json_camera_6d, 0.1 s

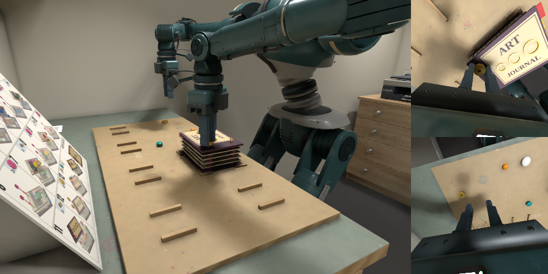R -138 -161 943, 0 95 32, 45 29 -85, 30. L 6 4 612, 0 95 32, 47 -28 83, 23. Base. Camera 1097, -1 -95 -32
{"right": {"position": [-0.138, -0.161, 0.943], "rotation": [0.895, -0.143, 0.422, 0.446, 0.292, -0.846], "gripper": 0.030}, "left": {"position": [0.006, 0.004, 0.612], "rotation": [-0.881, -0.152, 0.448, 0.473, -0.285, 0.834], "gripper": 0.023}, "base": [0.000, 0.000, 0.000]}

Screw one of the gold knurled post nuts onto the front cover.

{"right": {"position": [-0.137, -0.160, 0.943], "rotation": [0.895, -0.144, 0.422, 0.446, 0.292, -0.846], "gripper": 0.030}, "left": {"position": [0.006, 0.005, 0.612], "rotation": [-0.584, -0.264, 0.768, 0.812, -0.190, 0.552], "gripper": 0.014}, "base": [0.000, 0.000, 0.000]}
